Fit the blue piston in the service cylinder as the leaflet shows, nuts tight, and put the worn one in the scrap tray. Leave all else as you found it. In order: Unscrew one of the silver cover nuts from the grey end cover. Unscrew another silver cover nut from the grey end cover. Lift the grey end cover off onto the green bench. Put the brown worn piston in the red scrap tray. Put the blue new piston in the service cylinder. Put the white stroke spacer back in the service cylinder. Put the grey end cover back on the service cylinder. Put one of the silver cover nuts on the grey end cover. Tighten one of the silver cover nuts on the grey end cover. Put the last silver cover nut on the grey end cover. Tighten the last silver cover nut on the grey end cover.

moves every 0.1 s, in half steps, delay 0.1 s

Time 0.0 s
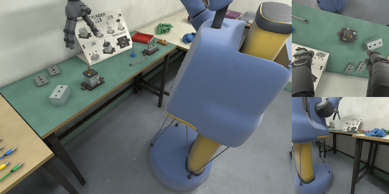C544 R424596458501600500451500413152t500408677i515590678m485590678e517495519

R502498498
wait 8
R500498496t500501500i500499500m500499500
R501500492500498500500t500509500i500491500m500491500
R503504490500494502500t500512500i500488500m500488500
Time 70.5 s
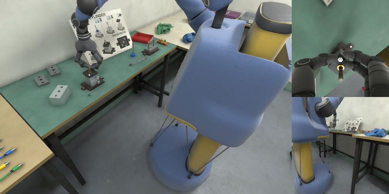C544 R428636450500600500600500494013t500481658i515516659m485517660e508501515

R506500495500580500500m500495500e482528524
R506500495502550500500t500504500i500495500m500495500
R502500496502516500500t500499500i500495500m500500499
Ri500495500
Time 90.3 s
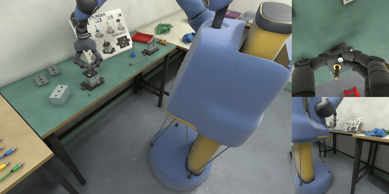C544 R427636450500600500596500527013t500481659i515515658m485518660e508501514

R508498497500598498500m500495500e481532526
R508500495500590498500i500496500m500495500
R504500496502556500500t500501500i500495500m500495500
R502500498502518500500t500500499i500495500m500500499
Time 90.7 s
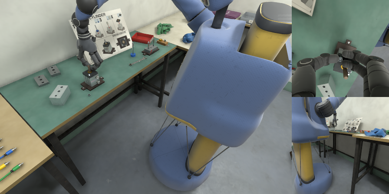C544 R429636450500600500590500456006t500485659i515513660m485514661e504508522

Ri500495500m500500499
R502500498t500503498i500499499m500497498
Rt500507496i500497497m500493497
Rt500511493i500494495m500489495
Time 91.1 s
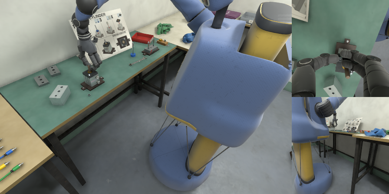C544 R429636450500600500586500448004t500485659i515508660m485514660e504509522

R500498498500478500500t500512493
R498498498500438500500t500512493i500495498m500488495
R498498498500410500500t500512493m500487494e513472470
R496498498502402500500t500512493
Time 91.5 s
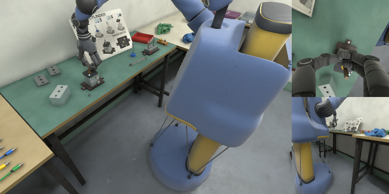C544 R428636450500600500595500468000t500486659i515503655m485514661e505508521

R496498498502402502500t500513492i500499500m500486493
R496498496500400502500
R498498496500402500500e514472460
R498498496502402500500
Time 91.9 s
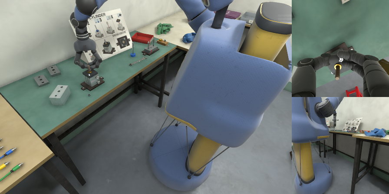C544 R427636449500600500591500541000t500487659i515501656m485515661e508501513

R498498496502404502500
R498498496500402502500
R498498496500422500500t500506497m500492497e510482465
R498498500500458500500t500500499m500499500
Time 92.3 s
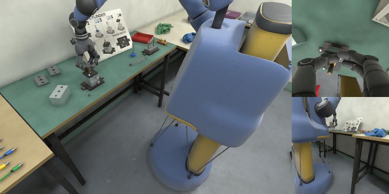C544 R427636448500600500539500592000t500487659i515501656m485515661e511494503

R498498502500508502500t500498500i500502500m500501500
R500498504500560502500t500497500i500503500m500503500
R503498506498590500500t500496500i500505500m500505500e485526544
R504496504498598500500t500496500i500511502
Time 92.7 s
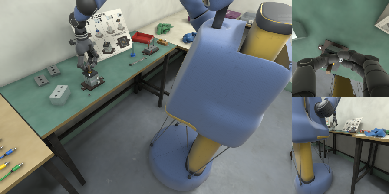C544 R426636449500600500542499591002t500485659i515503656m485515662e511495503

R508496501500598500500i500511503m500501499
R508498499500596500500t500499499i500509503
R506500499500598500500i500505503m500498499e480532534
R508500497500600500500
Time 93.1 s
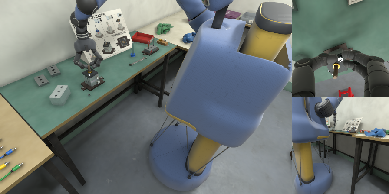C544 R427636450500600500593500537012t500481659i515514658m485518661e508501514

R508498495500598500500t500506500i500497501m500494499
R508500495500598498500i500495500e479536526
R504502496502576498500i500495500m500494500e483526514
R502500498502536500500t500499500i500495500m500495500
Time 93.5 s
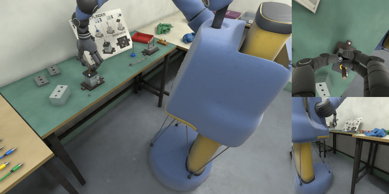C544 R429636450500600499593500463006t500485659i515513660m485514660e505508522

Ri500495500m500499499
R502500498t500502498i500499499m500497497
Rt500507496i500497497m500494496
R500498498500476500500t500511494i500495496m500490495
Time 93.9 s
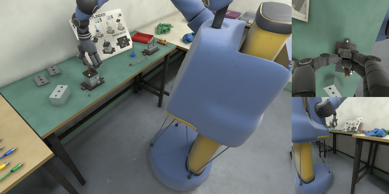C544 R429636450500600500586500448004t500485658i515508660m485514661e504509522

R498498498500438500500t500511493i500494496m500489494
R496498498500410500500t500511494i500495498m500488494e511472469
R496498498502402500500t500511494
R496498496502402500500t500511494i500498500m500487494
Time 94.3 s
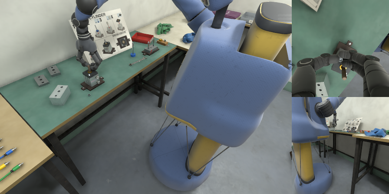C544 R428636450500600500599500486000t500486658i515503656m485514661e506505519

R496498496500402500500t500512493
R498498496500400502500m500486493e516472460
R498498496502404502500
R497498494502404502500
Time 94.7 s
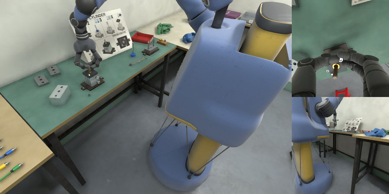C544 R427636449500600500581500558000t500487659i515502656m485515661e509499510

R497498494500402500500
R498498496500424500500t500506497m500492497
R500498498500460502500t500499500m500499500e506490479
R500498502500510502500t500498500i500502500m500501500
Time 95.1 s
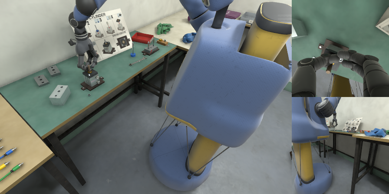C544 R426636448501600500526500596000t500487659i515502656m485515661e512494501

R500498504500560500500t500497500i500503500m500503500
R502498504498590500500t500496500i500505500m500505500
R506498503498600500500t500496500i500510502m500505500e483528546
R508498501500598500500i500511503m500501499
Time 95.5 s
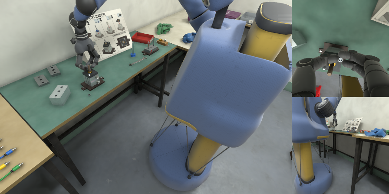C544 R426636449500600500558500581004t500484659i515504656m485517662e510496507

R508498499500598500500i500509503m500499499
R506498499500598500500i500506502m500498499
R506498499500598500500e481532528
R508498495500600500500t500507499i500497501m500494499
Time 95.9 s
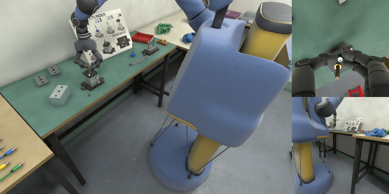C544 R428636450500600500598500519013t500481659i515515659m485518661e507503516

R507500493500598498500t500506500
R506502495500576498500t500505500m500495500e482528516
R504502498502536500500t500499499i500495500m500495500
Ri500495500m500499500
